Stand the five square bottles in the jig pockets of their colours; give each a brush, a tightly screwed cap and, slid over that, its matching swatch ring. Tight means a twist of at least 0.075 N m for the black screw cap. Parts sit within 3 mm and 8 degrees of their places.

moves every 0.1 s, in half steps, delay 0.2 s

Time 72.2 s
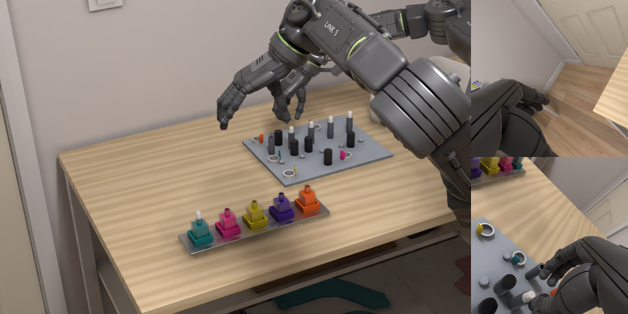C531 R525726675500600500410500457020t513523605i520556605m506555605r492534556l482533550e614664669 L503648525500600500600500502081t513510603i518411604m503410605r489410602l476412586e553609454

R502532499
R502528499
R502520499t500504499i500497500m500498500
R502512496t500506499i500495500m500495500
R502506496t500506500i500495500
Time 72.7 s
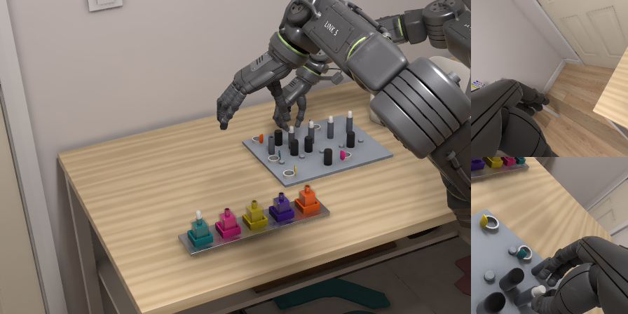C531 R525732675500600500410500457020t513523605i520556605m506555605r492534556l482533550e614666668 L503648525500600500600500502081t513510603i518411604m503410605r489410602l476412586e553609454

Ri500495500m500495500
Rt500503500i500495500m500495500
Rt500505500i500495500m500495500
Ri500494500m500495500
Rt499500500i500494500m499500500
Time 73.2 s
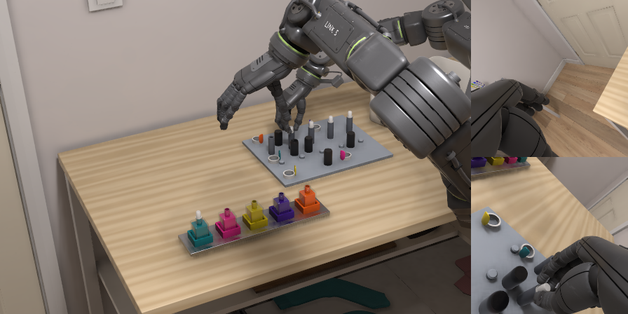C531 R525734675500600500410500457007t513529605i520548606m506549605r492534556l482533550e613667668 L503648525500600500600500502081t513510603i518411604m503410605r489410602l476412586e553609454

Rt500505498i499498499m499497498r500500499l500500499
R502488499t500508497i499498498m499496498r500500498l500500498
R502468499t501507498i499500499m500497499r500500497
R501436497t501508499i500498499m500495499l500500498
R498404492t501507498r500500498l500500498e512464500
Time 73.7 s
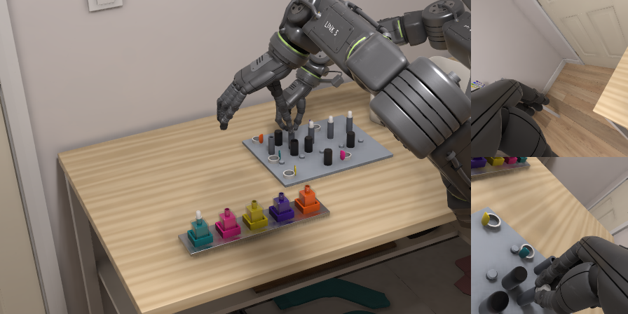C531 R525733675500600500410500457003t513530605i520545606m505548606r492534554l482533549e613667668 L503648525500600500600500502081t513510603i518411604m503410605r489410602l476412586e553609454

R489398470i499496499m500494498r500501498e504458500
R473416432
R458446397
R449470374
R446486364t500507498r500500499l500501499e450476486
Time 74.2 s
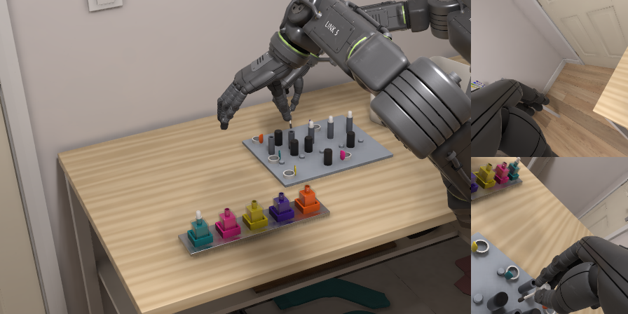C531 R523717669500600500410500457003t513531605i520545606m506547606r492534551l482533547e615661669 L504648525500600500600500502081t513510603i518411604m503410605r489410602l476412586e553609454

R446492364e437474482
R446494364e427474476
R446496364t500506499e421474471
R446498364e417474464
R446498364e413474457
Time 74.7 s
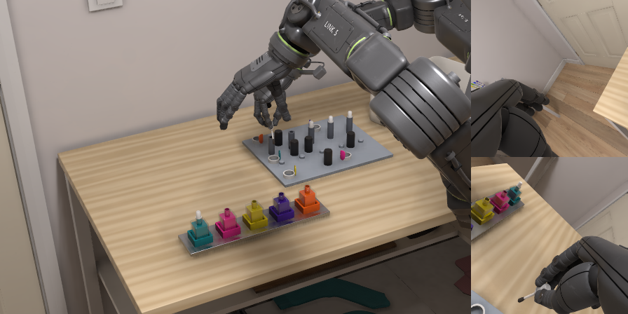C531 R511714643500600500410500457003t513531605i520545606m506547606r492534551l482534546e605656666 L503648525500600500600500502081t513510603i518411604m503410605r489410602l476412586e553609454

R446496364i499498499e411474449
R446496364e408476441
R446498364e408480434
R446500364t501508498e408484425
R446504369t501508497i499497499
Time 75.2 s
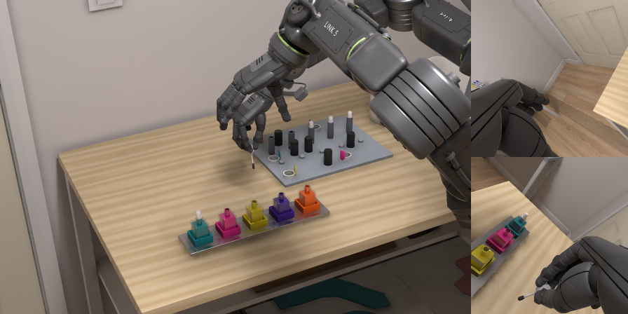C531 R499714616500600500410500457003t513531605i520545606m506547606r492534550l482534546e587650657 L503648525500600500600500502081t513510603i518411604m503410605r489410602l476412586e553609454

R451508377m499494497
R461514397r500501499l500500499
R471518426
R484516454
Rt500506499i500497499
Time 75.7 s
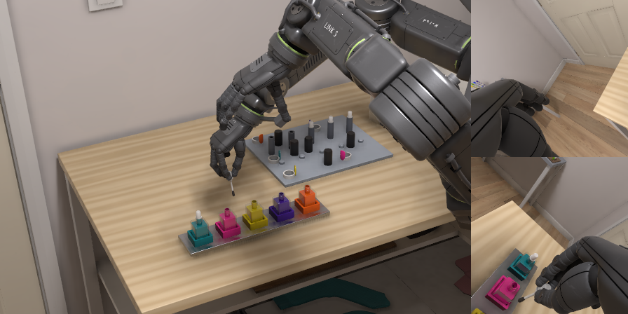C531 R488716592501600500410501457003t513531605i520545606m505547606r492535550l482534545e570648643 L503648525500600500600500502081t513510603i518411604m503410605r489410602l476412586e553610454

R499506491r500500501l501500501
hold
R503500501t500506498
hold
hold
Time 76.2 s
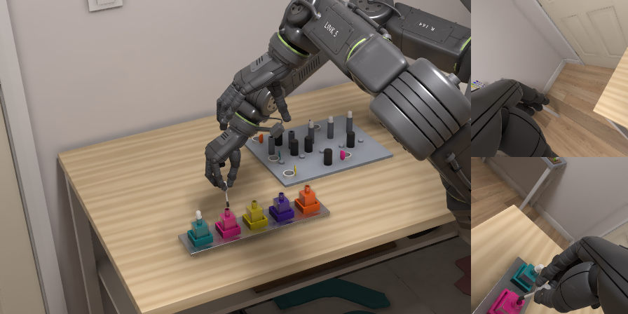C531 R487718588500600500410500457003t513531605i520545606m505547606r492535550l482534546e566650638 L503648525500600500600500502081t513510603i518411604m503410605r489410602l476412586e553610454

hold
R504498502
hold
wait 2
R499504503
R496508505
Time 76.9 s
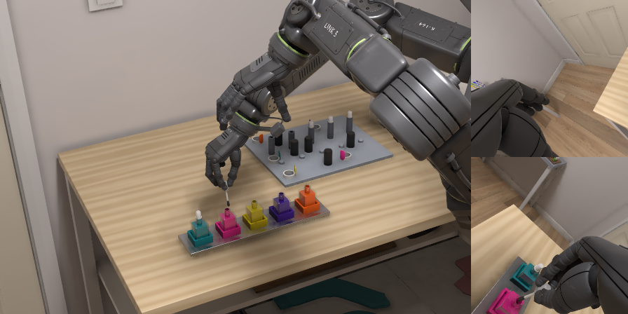C531 R487718588500600500410500457003t513531605i520545606m505547606r492535551l482534546e566650639 L503648525500600500600500502081t513510603i518411604m503410605r489410602l476412586e553610454

R496514505
R498518504e494506494
R501528502
R504536500
R508542498
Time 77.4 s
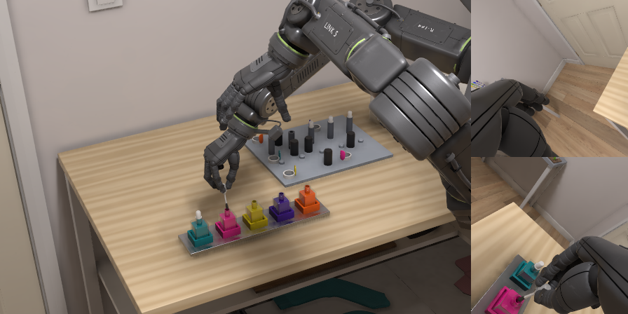C531 R486720589500600500410500457003t513531605i520545606m505547606r492535551l482534546e566651638 L503648525500600500600500502081t513510603i518411604m503410605r489410602l476412586e553610454

R508544498
R508540498
R506532499
R506522499
R504514500
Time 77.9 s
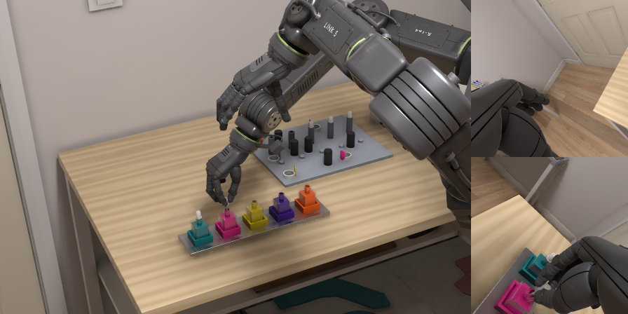C531 R487729588500600500410500457003t513531605i520545606m505547606r492535551l482534546e565654638 L503648525500600500600500502081t513510603i518411604m503410605r489410602l476412586e553609454

R504508500t499506498m501496498
hold
hold
Rt499505499m500496499
R503498501t500502500i500499500m499498500
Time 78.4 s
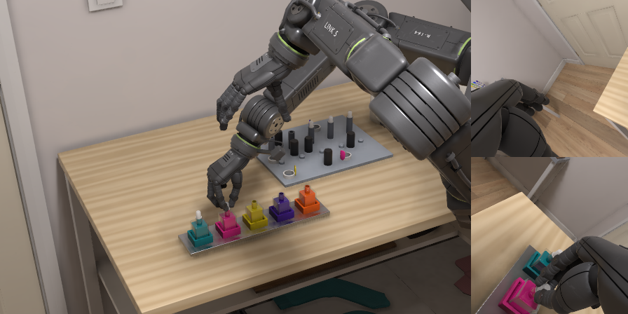C531 R487731588500600500410500457003t513530605i520545606m506548606r492535551l482534546e564656637 L503648525500600500600500502081t513510603i518411604m503410605r489410602l476412586e553609454

Rt500499500i500501500m499500500
Rt500499500i500502500m500501500
R503492501t500498500i500503500m500502500
R503484501t500497500i500503500m500503500
R506470506t500495499i500508499m500506499r500500501l500500501
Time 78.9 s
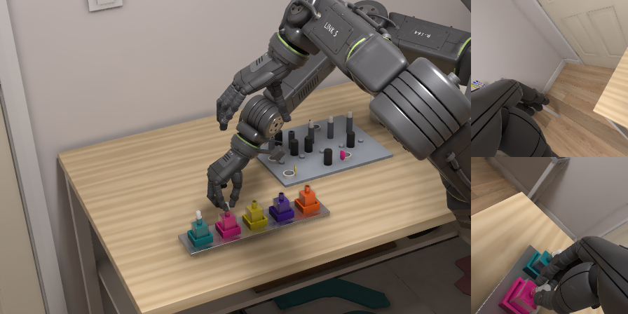C531 R487731588500600500410500457006t513529605i520546606m505548606r492535551l482534546e564656637 L503648525500600500600500502081t513510603i518411604m503410605r489410602l476412586e553609454

R512460516t500495499i500508499m500506499r500500502l500499502
R529460548e535474538
R545466582l500499502e555478560
R559476609r499500502e574486576
R567484621l500500501e588496583
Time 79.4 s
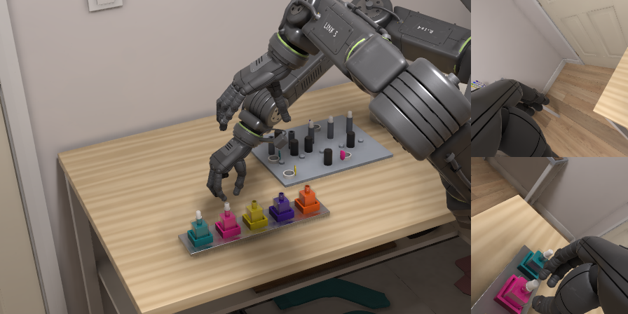C531 R489725592500600500410500457019t513524604i521555605m505555605r492535552l482533548e567653640 L503648525500600500600500502081t513510603i518411604m503410605r489410602l476412586e553609454

R570492626l500500502e593506579
R572498627r500499501e596512573
R571500628
R571500628
R570498626r500499501
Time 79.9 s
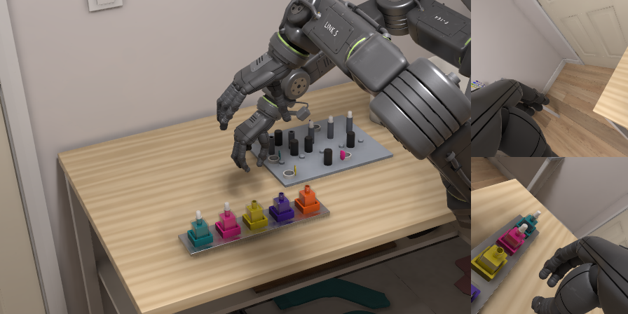C531 R502723616499600500410499457020t513523604i521556605m505555605r491535555l482533550e584652656 L503648525500600500600500502081t513510603i518411604m503410605r489410602l476412586e553609454

R570498626e599526543
R570498626e593524534
R570500626e587524527
R570500626e585522521
R570500623e575522515
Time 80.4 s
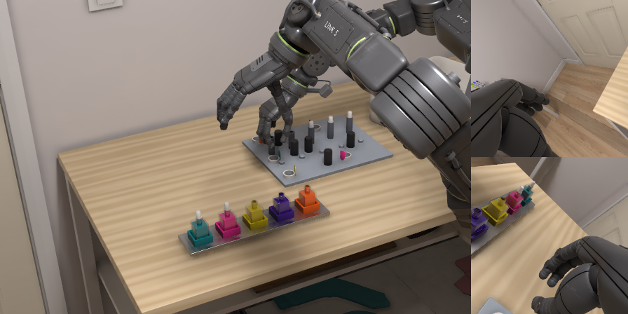C531 R516722642499600500410499457020t513523604i521556605m505555605r491534556l482533550e605657666 L503648525500600500600500502081t513510603i518411604m503410605r489410602l476412586e553609454

R570500626e567520511
R569502624e558518507
R564508618e547518504
R559512605e532514502
R546516580
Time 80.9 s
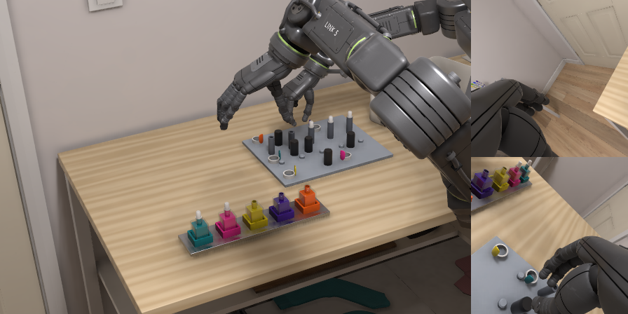C531 R530723668500600499410499457020t513523604i521556605m505555605r491534556l482533550e621661669 L503648525500600500600500502081t513510603i518411604m503410605r489410602l476412586e553609454

R532518556
R518514529
R507508512
hold
hold
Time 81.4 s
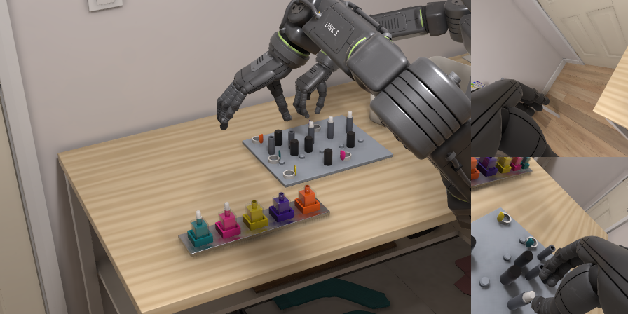C531 R538726681500600499410499457020t513523604i521556605m505555605r491534556l482533550e625664669 L503648525500600500600500502081t513510603i518411604m503410605r489410602l476412586e553610454

hold
hold
hold
R500498496
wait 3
R502508496
R502520496
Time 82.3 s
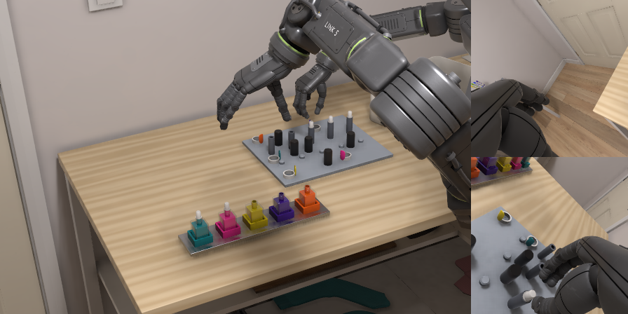C531 R538727681500600500410500457020t513523604i521556605m505555605r491534556l482533550e625664669 L503648525500600500600500502081t513510603i518411604m503410605r489410602l476412586e553610454

R502530496
R502532496
R501526497
R502520499t500502501i499499501m500497500
Rt500504501i499496501m500495500
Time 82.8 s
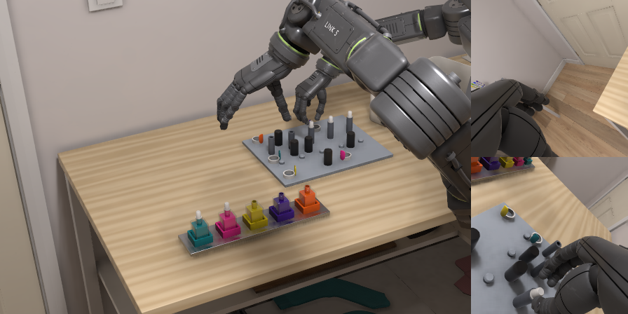C531 R538731681500600500410500457020t513523604i521556605m505555605r491534556l482533550e625665669 L503648525500600500600500502081t513510603i518411604m503410605r489410602l476412586e553610454

R501506497t500505500m500495500
R501502497t500507500i500494500m500494500
Rt500507500i500493500m500494500
Ri500493500m500494500
Rt500501499i500493499
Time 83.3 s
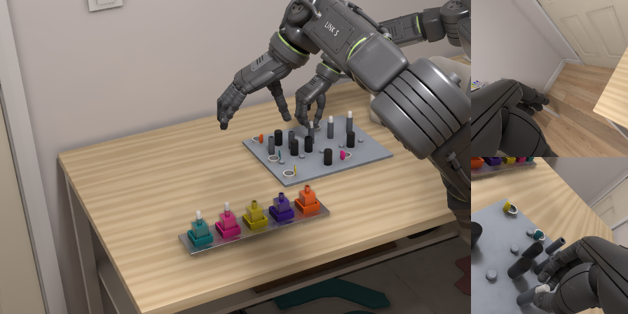C531 R538734681500600500410500457009t513529605i520551606m505549606r491534556l482533550e624666669 L503648525500600500600500502081t513510603i518411604m503410605r489410602l476412586e553610454

Rt500506498i500497499m500497499
Rt500510496i499497498m500496497r500500498l500500498
R502488499t500509498i499500499m500498498
R502468499r500500497l501500498
R501436495t501507498i500498499m499496498l501500498
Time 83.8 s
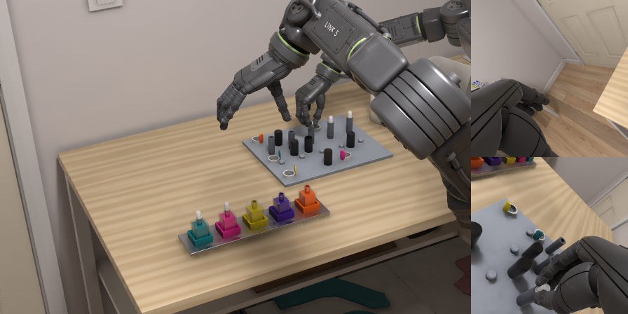C531 R538734681500600500410500457004t513530605i520546605m506547606r491534555l482533549e624666669 L503648525500600500600500502081t513510603i518411604m503410605r489410602l476412586e553610454

R500404493t501506498r500501498
R490398468
R476416433e499470498
R461446397m500494497r500501499l500501499
R450470376t500506498i499497499
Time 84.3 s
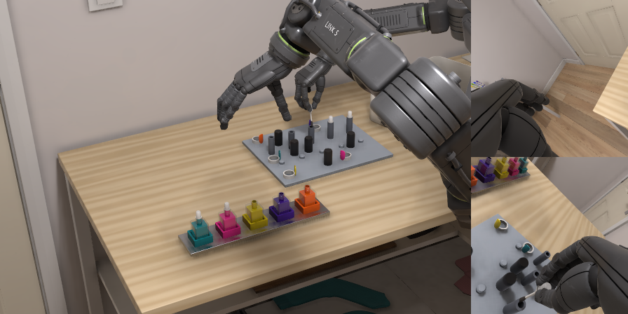C531 R537719679500600500410499457003t513532605i520546605m505548606r491534552l482533547e627663669 L503648525500600500600500502081t513510603i518411604m503410605r489410602l476412586e553610454

R448486368t500507498r500501498l500501499
R447492366l500500499
R449494365e437478492
R449496365e429470487
R447496363
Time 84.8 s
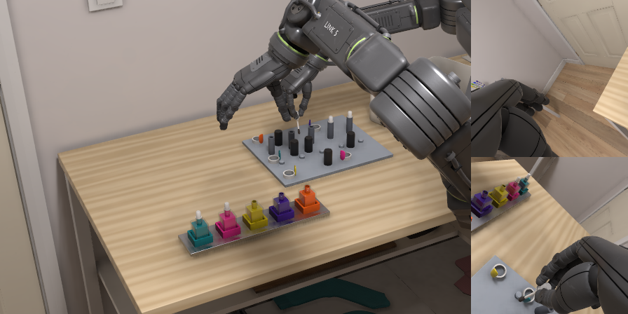C531 R527714655500600500410500457003t513531605i520546605m505548606r492535550l482534546e621659669 L503648525500600500600500502081t513510603i518411604m503410605r489410602l476412586e553610454

R447496363t500506498
R449496365i499498500m500495498
R449498365e402470461
R449498365t500507498m500494497
R449500365i499497499
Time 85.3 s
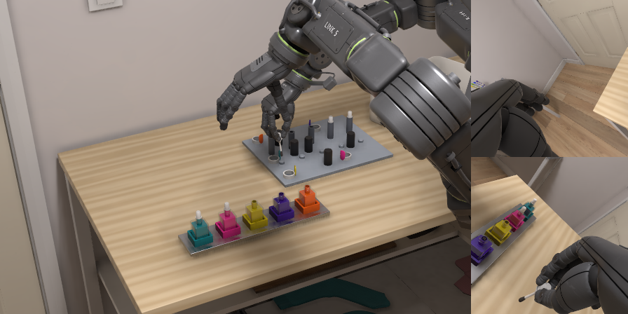C531 R515714628500600500410500457003t513531605i520546606m505548606r492535550l482534545e605653666 L503648525500600500600500502081t513510603i518411604m503410605r489410602l476412586e553610454

R450504371m500495497
R454510378e406490438
R462514399e421494443
R473518425
R485516455
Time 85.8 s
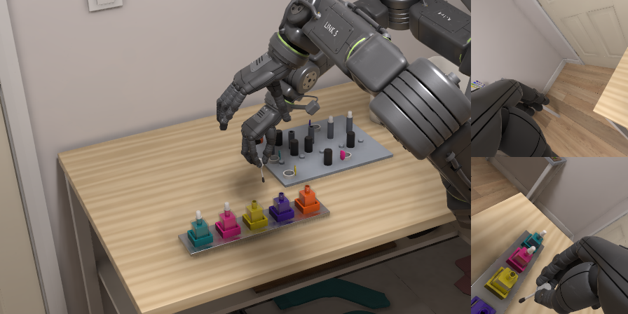C531 R504715602500600500410500457004t513531605i520546606m506548606r492535550l482534545e585649655 L503648525500600500600500502081t513510603i518411604m503410605r489410602l476412586e553609454

R494510478t501506498i500498499m499495498
Ri500499499
Rr500500501
Rt500505499m500494498
Ri499497500
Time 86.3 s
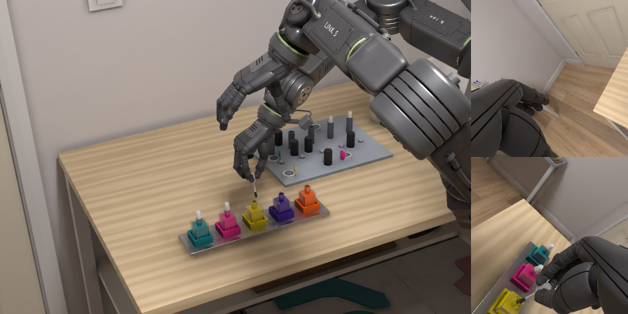C531 R501718595500600500410500457003t513531605i520547605m505548606r492535550l482534545e577649650 L503648525500600500600500502081t513510603i518411604m503410605r489410602l476412586e553609454

hold
hold
R504500502
hold
R504500502
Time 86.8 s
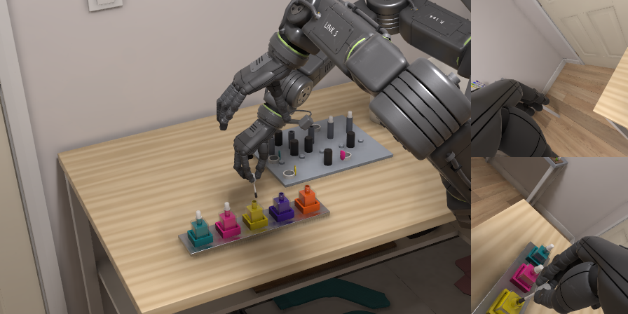C531 R501718595500600500410500457004t513531605i520546606m505547606r492535551l482534545e577649650 L503648525500600500600500502081t513510603i518411604m503410605r489410602l476412586e553609454

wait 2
R497504499
R493508500
R492514498
R496518498
R502526499
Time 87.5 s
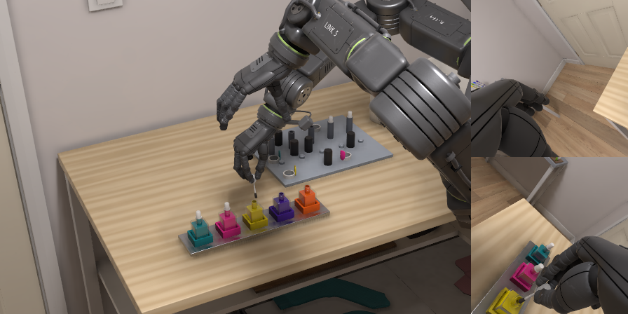C531 R501718595500600500410500457004t513531605i520546606m505547606r492535551l482534545e577649650 L503648525500600500600500502081t513510603i518411604m503410605r489410602l476412586e553609454

R505536501
R507542500
R507544500i500499499m500496497l500500501
R507540500
R507532500
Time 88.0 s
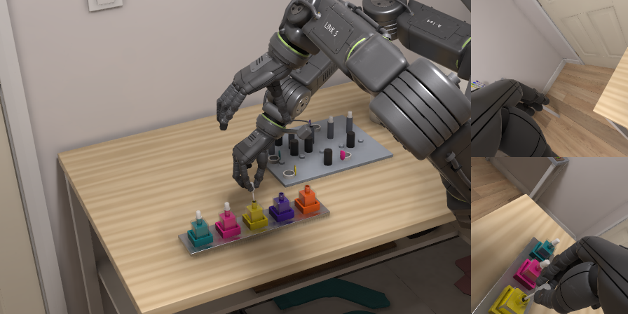C531 R500724595500600500410500457004t513530605i520546606m505547606r492535551l482534545e575653649 L503648525500600500600500502081t513510603i518411604m503410605r489410602l476412586e553609454

R505524501
R504516500
hold
hold
hold
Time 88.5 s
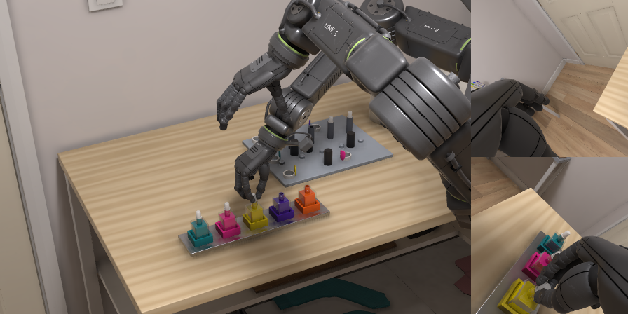C531 R501731595500600500410500457004t513531605i520546605m506548605r492535551l482534546e575657649 L503648525500600500600500502081t513510603i518411604m503410605r489410602l476412586e553609454

R503500501t500505499m499496499
R503498501t500502500i500499500m500499500
Rt500499500i500501500m500501500
R503496501t500498500i500502500m501502500
R503492501t500498500i500502500m500502500e498490497
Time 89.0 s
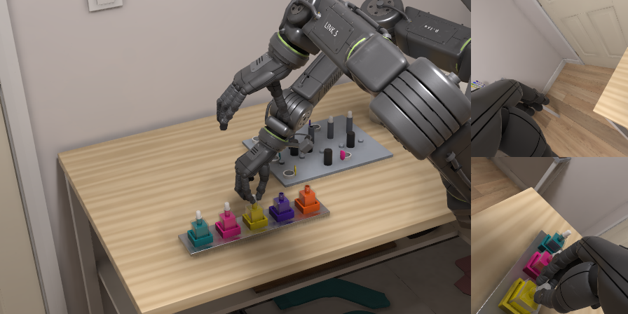C531 R501731595500600500410500457004t513531605i520547606m505548606r492535551l482534546e575657649 L503648525500600500600500502081t513510603i518411604m503410605r489410602l476412586e553609454

R503484501t500497500i500503500m500503500
R505472504t500495500i500506500m500505500r500500501
R511460514t500494500i500507500m500505500r500500502l500500501
R526460547500498500500t500496499i500505500
R543466579500496500500l500500501
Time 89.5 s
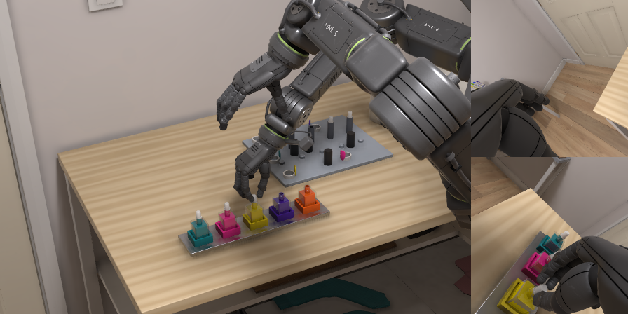C531 R501729595500600500410500457012t513527605i520550606m506552606r492535551l482534546e575655649 L503648525500600500600500502081t513510603i518411604m503410605r489410602l476412586e553609454

R558476607500494500500r500500502l500500501e588492561
R565484619500492500500l500500501e601500563
R569492624500492500500l500500501e605510558
R567496626500492500500r500499502l501499502e609520553
R569498624e610526546
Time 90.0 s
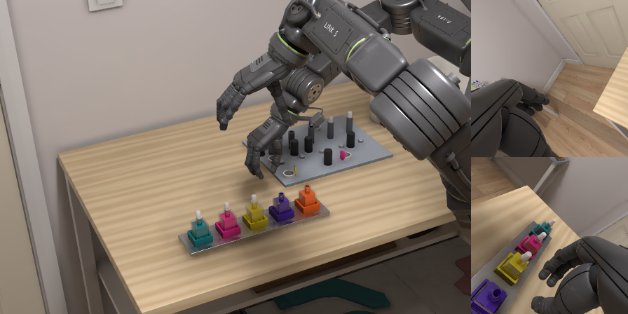C531 R509723610499600500411499455020t513523604i520555606m506555606r492535554l481534548e589652659 L503648525500600500600500502081t513510603i518411604m503410605r489410602l476412586e553609454

R569498624500494500500r500499501e603526535
R569500624502494499500
R567500626502492499500
R567498626502492499500
R567498626499492498500
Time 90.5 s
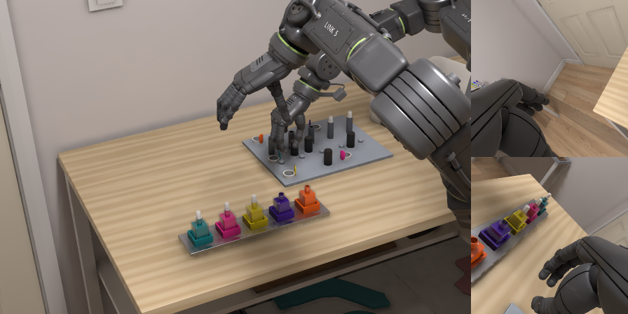C531 R523723635499600500413499451020t513523604i520555606m506555606r492534556l482533550e611657667 L503648525500600500600500502081t513510603i518411604m503410605r489410602l476412586e553610454

R567498626500492500500
R567498626500492500500
R568500623502494499500e544508499
R568502623502494499500
R562508614502494499500
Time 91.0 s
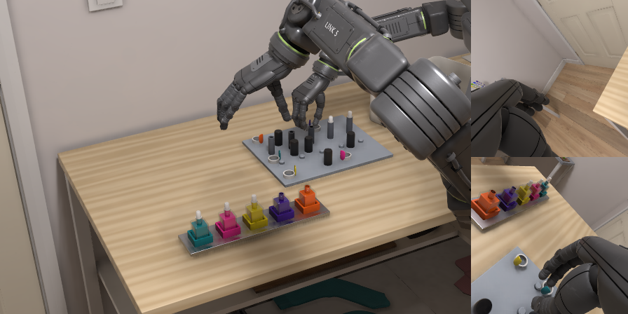C531 R537723661499600499416499446020t513523604i520555606m506555606r492534556l482533550e627662669 L503648525500600500600500502081t513510603i518411604m503410605r489410602l476412586e553610454

R556514604502494499500
R543518579
R530518554502496499500
R518514529
hold
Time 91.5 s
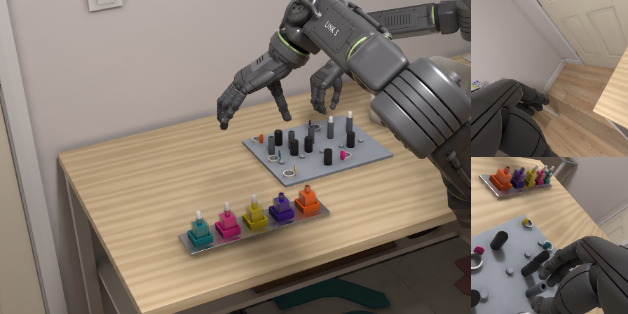C531 R549725683500600499418499443020t513523604i520555606m506555606r492534556l482533550e632664669 L503648525500600500600500502081t513510603i518411604m503410605r489410602l476412586e553609454

hold
hold
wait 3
R500496496
R499496494
hold
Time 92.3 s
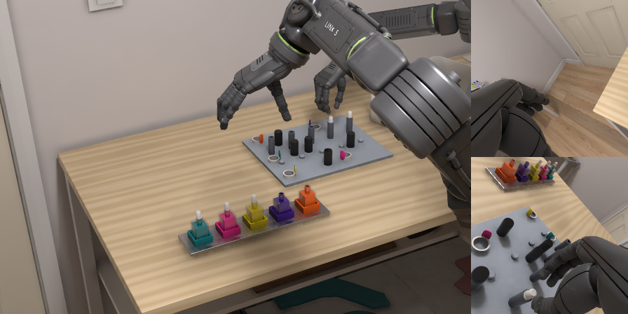C531 R551727687500600500419500442020t513523604i520555606m506555606r492534556l482533550e631665669 L503648525500600500600500502081t513510603i518411604m503410605r489410602l476412586e553609454

hold
R501498497
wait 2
R502510499
R502520499
R502530499
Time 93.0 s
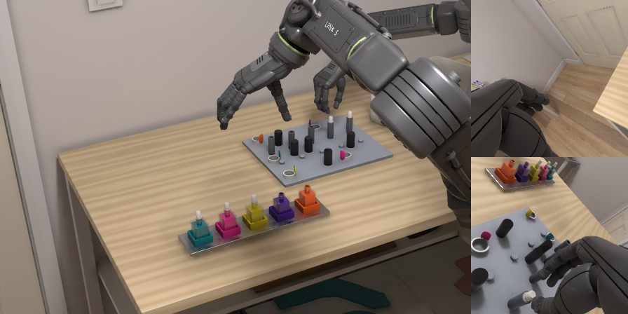C531 R551726687500600500419500442020t513523604i520555606m506555606r492534556l482533550e631664669 L503648525500600500600500502081t513510603i518411604m503410605r489410602l476412586e553609454

R502532499
R502528499
R501520497t500503500i500496500m499496499
R502512496t500505500i500494500m499494499
R502506496i500494500
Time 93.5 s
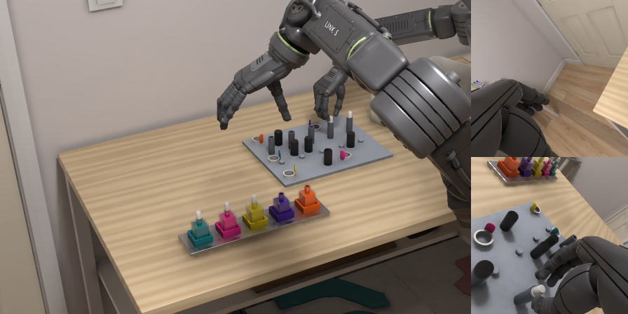C531 R551732687500600500418500442020t513523604i520555606m506555606r492534556l482533550e630666669 L503648525500600500600500502081t513510603i518411604m503410605r489410602l476412586e553609454

Rt500504500i500494500m500495500
R502500499t499504500i500494500m500496500
Rt499504500i499494499m500496500
Rt500504500i499494499m500495500
Rt500502499i499498499m500499499
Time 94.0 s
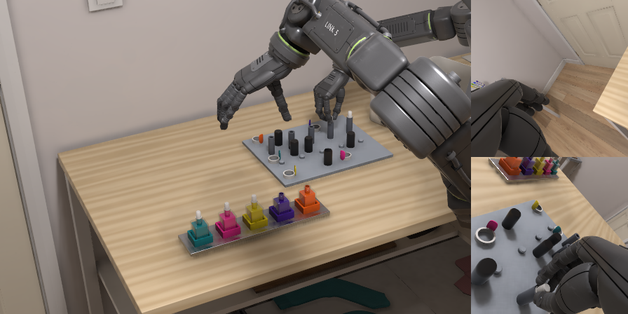C531 R551734687500600500419500442006t513529605i521547606m505548605r492534556l482533550e630666669 L503648525500600500600500502081t513510603i518411604m503410605r489410602l476412586e553609454

Rt501507498i499497499m500498499r500500498l500500499
R502488499m500498498l500500498
R501468497t501508498i499496499m500496499r500500497
R500438496t501507498i499495499m500496498l501500498
R500404493
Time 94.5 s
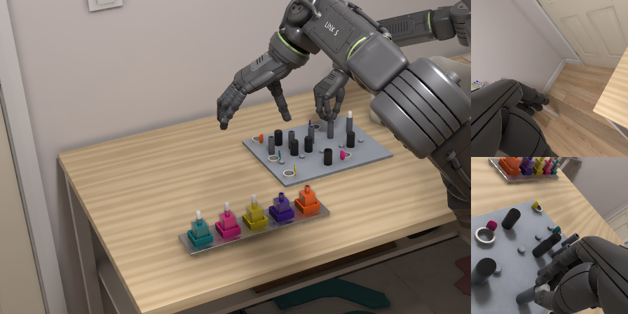C531 R551733687500600500419500442004t513530605i520545606m505547605r492534554l482533549e630666669 L503648525500600500600500502081t513510603i518411604m503410605r489410602l476412586e553609454

R491398470r500500498l501500498e518474499 Le500500500
R477416435
R462446399
R453470376
R451484369m500497499r500501499l500501499
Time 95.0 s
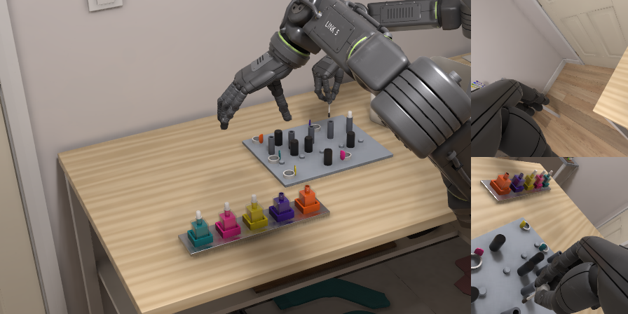C531 R548717682500600500418500442003t513530605i520545606m505546605r492534551l483533546e633663669 L504648525500600500600500502081t513510603i518411604m503410605r489410602l476412586e553609454

R450492367
R450494364e461486501
R450496364e451480500
R450496364e442476498
R450496364e429476494
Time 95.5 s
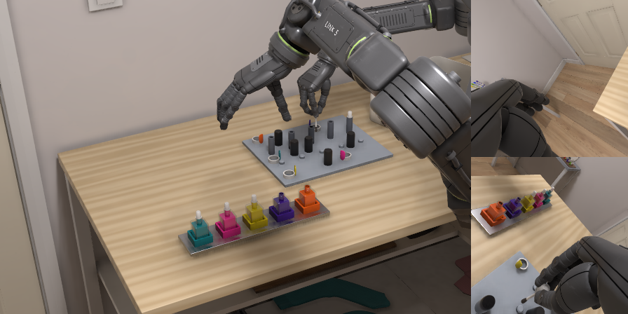C531 R538714656501600501418501442003t513530605i520545606m505547605r492535550l482534545e629661669 L503648525500600500600500502081t513510603i518411604m503410605r489410602l476412586e553609454

R450498364e422476491
R450496364e411472484
R450498364e405470478
R451500366e401470471
R452504370e397476465
